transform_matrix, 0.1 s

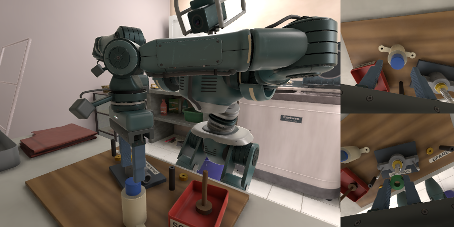R 424 9 993, 0 0 -100, -21 -98 0, 26. L 526 147 936, 0 0 -100, -23 -97 0, 58. Base. Camera 714 437 1125, -70 -68 -23, -70 72 0
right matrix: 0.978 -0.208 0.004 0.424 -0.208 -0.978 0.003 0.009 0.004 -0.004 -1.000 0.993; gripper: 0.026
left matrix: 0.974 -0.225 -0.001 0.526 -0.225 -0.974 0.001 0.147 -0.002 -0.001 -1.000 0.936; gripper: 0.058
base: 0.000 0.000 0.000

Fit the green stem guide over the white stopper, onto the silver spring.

right matrix: 0.978 -0.208 0.005 0.424 -0.208 -0.978 0.004 0.008 0.004 -0.004 -1.000 0.973; gripper: 0.000
left matrix: 0.974 -0.225 -0.001 0.526 -0.225 -0.974 0.001 0.147 -0.002 -0.001 -1.000 0.933
